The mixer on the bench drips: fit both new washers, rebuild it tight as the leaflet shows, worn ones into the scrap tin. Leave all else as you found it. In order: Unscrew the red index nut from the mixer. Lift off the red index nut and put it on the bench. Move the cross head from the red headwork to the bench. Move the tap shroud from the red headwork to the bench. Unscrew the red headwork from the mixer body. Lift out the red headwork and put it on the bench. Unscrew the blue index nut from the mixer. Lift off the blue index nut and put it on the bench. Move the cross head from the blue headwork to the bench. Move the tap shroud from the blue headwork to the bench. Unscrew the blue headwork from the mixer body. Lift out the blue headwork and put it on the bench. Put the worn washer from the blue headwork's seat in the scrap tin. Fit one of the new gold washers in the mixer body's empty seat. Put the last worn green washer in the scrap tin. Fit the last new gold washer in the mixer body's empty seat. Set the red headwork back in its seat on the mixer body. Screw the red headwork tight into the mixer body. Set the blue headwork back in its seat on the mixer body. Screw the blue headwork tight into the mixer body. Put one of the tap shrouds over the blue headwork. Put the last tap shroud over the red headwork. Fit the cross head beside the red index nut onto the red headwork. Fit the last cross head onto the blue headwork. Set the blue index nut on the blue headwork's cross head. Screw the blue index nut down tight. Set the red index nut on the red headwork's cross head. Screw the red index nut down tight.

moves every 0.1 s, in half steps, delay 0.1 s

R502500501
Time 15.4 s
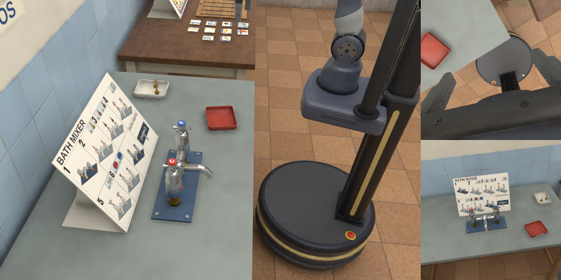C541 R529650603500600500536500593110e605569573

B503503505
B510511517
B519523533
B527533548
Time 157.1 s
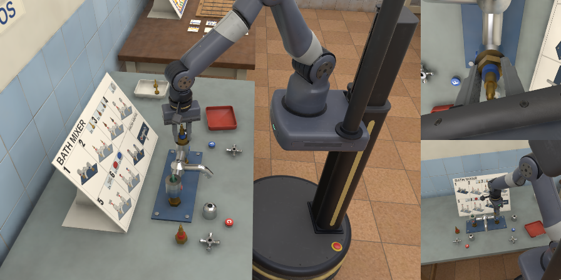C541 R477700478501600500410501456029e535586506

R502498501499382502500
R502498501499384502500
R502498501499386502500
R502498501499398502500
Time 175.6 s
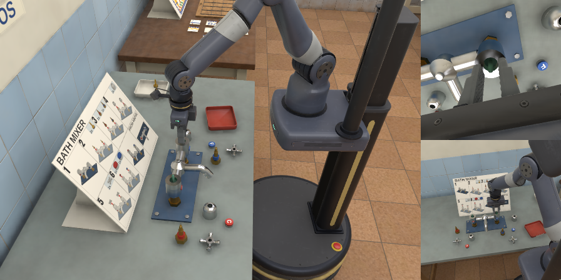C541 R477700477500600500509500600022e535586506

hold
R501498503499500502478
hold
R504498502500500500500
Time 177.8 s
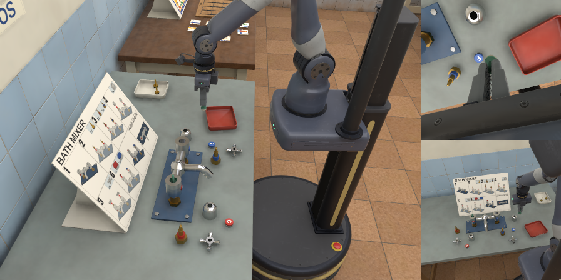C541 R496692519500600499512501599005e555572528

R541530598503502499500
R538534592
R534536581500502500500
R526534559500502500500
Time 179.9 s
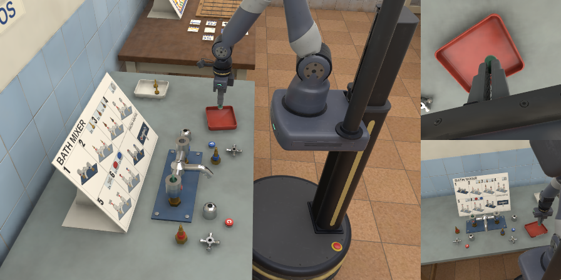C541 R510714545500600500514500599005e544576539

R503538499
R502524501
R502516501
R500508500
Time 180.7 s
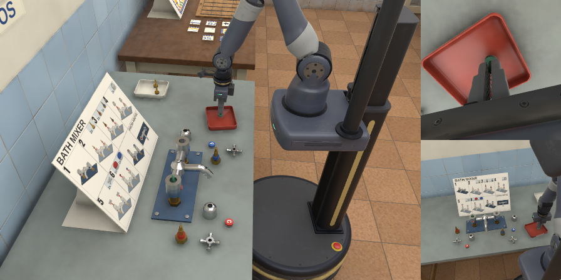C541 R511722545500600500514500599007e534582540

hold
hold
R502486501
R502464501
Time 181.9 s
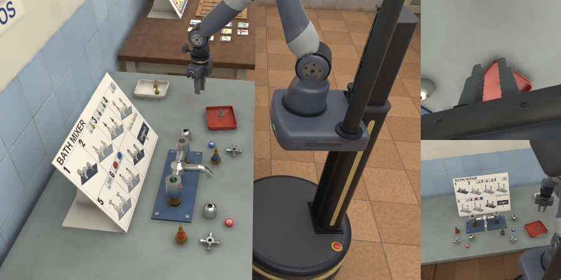C541 R487707558500600500554500584022e538580543

R405500552500544500500
R404504554501546503500
R405508552501544503500
R406510550502544501500
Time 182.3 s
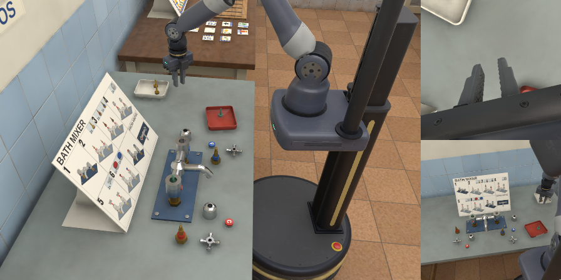C541 R464708571500600500581500558022e524593551

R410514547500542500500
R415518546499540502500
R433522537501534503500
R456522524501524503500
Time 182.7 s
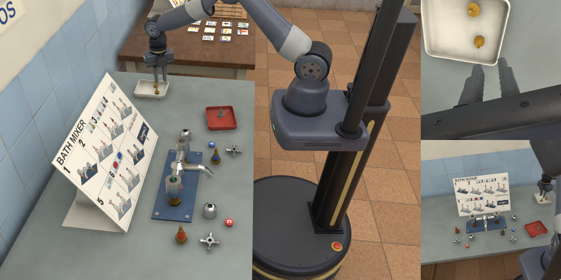C541 R446712580501600500595500532022e513608556

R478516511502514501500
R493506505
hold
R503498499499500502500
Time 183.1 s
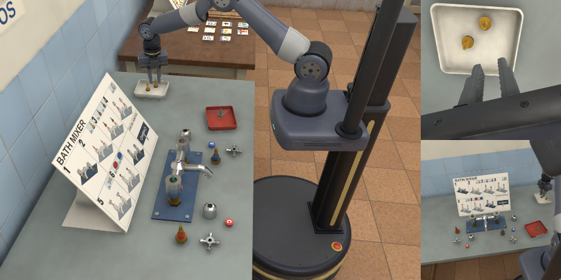C541 R443715582501600500597499526022e511612557

hold
hold
R498502517
R497508537
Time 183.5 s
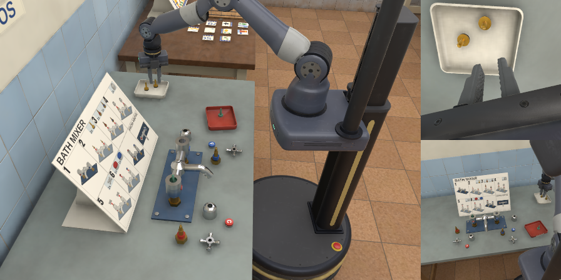C541 R442715583500600500597500526022e511612558

R496510550
R494512551
R496518538
R500524522
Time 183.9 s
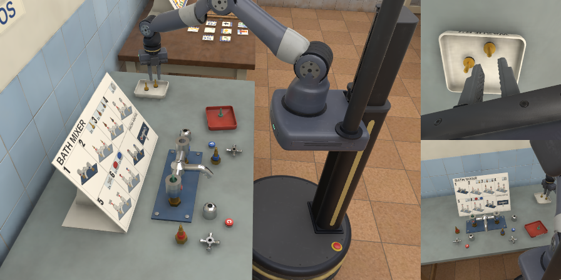C541 R441718593500600499597500526022e509618563

R501524512
R503520504
R502510501
R501502498
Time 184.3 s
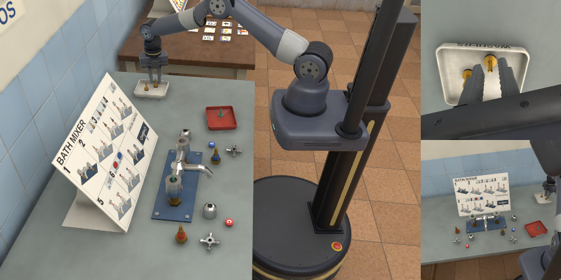C541 R441722595500600500597500526022e509621565

hold
R501498498500500500478
hold
hold
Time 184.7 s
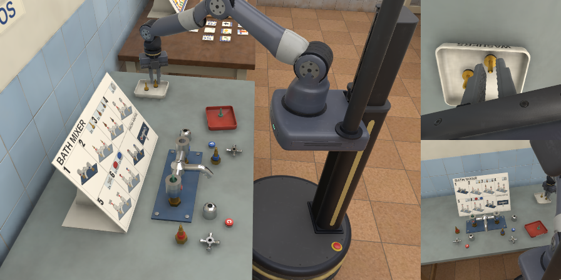C541 R441722594500600500597500526012e508621564

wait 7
R503498499
hold
hold
R503476499
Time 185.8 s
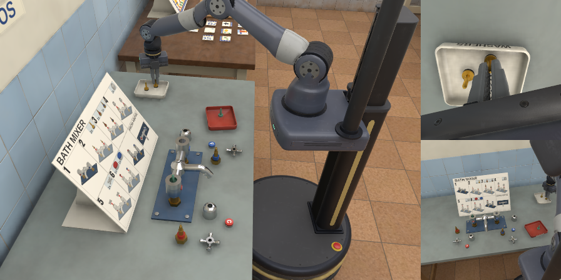C541 R441722594500600500597500526005e508621564

R505452496500498500500
R509432478500490500500
R516430456500480500500
R524434433500474500500
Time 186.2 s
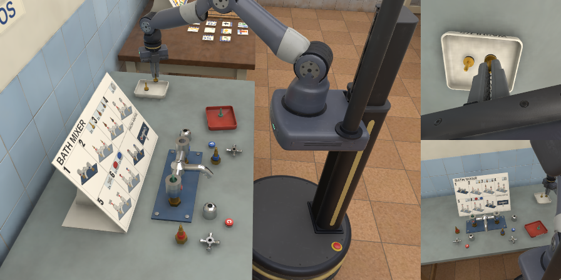C541 R443710590500600500594500533005e512612561

R529442414500472500500
R532452404500472500500
R534458400500470500500
R535462399499470497500
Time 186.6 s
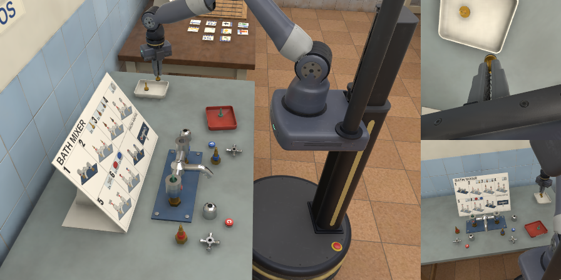C541 R448701573499600500587500550005e517600552

R536464397499470497500
R535470399500472500500
R535472399500472500500
R536474397498470499500
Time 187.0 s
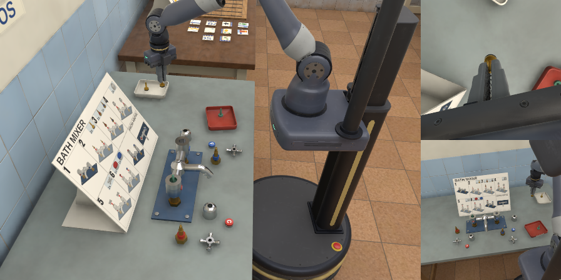C541 R456693548500600501572500570005e527588538

R535476394498470499500
R535480394498470499500
R536482397498472499500
R537484395500472500500
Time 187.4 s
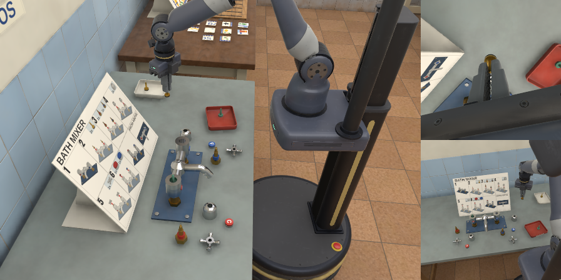C541 R463689525500600500555500584005e533583528

R535486394500470500500
R535490394498470499500
R535492394498470499500
R536498397498472499500
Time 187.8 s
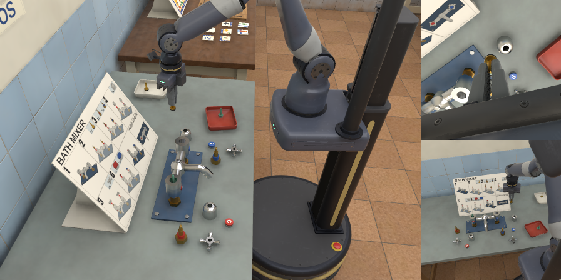C541 R469686504500600500537500593005e537581521

R536504397498472499500
R533516407498472499500
R529526418499476502500
R519532447499482502500
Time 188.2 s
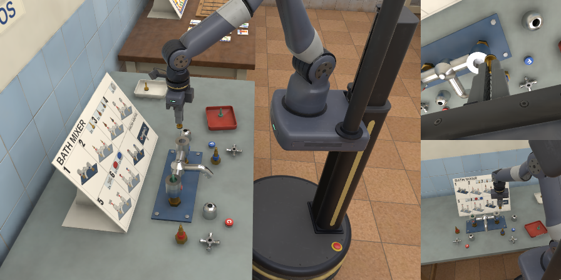C541 R476689483500600500517500599005e539581512

R509532473498488499500
R503520495498494499500
hold
hold
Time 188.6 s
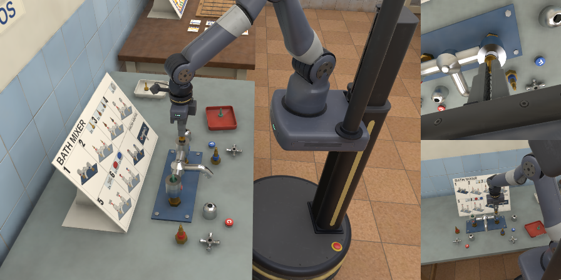C541 R478694477500600500509500600005e538583507

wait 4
R501498503
hold
hold
R503504504
R503510504
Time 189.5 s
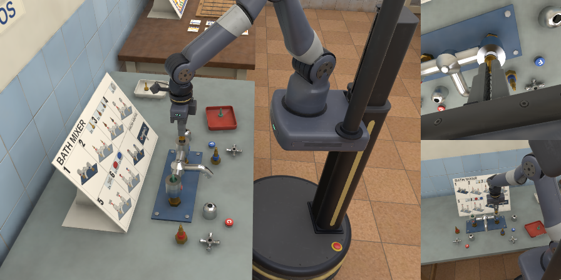C541 R478695477500600500509500600005e538583507

R503516504
R501518503
R501518503
R502516501
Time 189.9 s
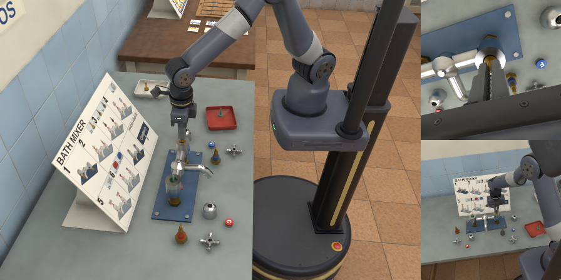C541 R478698478500600500509500600005e536585506

R502514501
R502510501
hold
R503504504
hold
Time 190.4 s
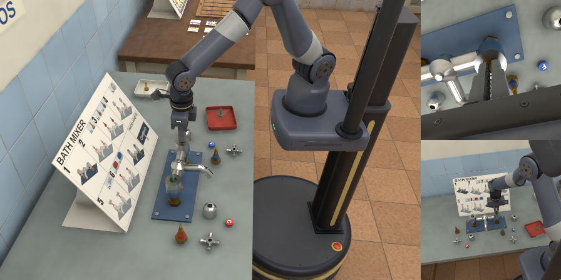C541 R478700478500600500509500600005e535586506

hold
R501504503500500500517
hold
hold
hold
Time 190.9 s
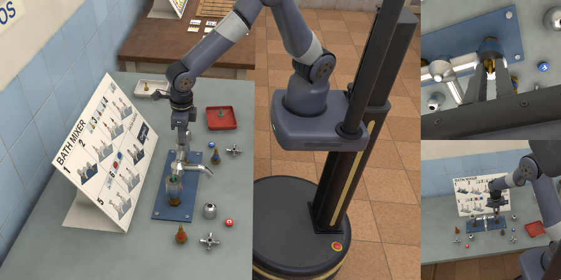C541 R478701478500600500509500600022e535586506

R504484502
R504462502
R502446488
R497440462
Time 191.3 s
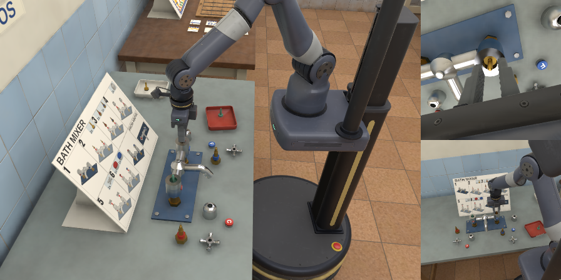C541 R478698478500600500509500600022e537584507

R494448434
R493464406
R493484393
R491498387
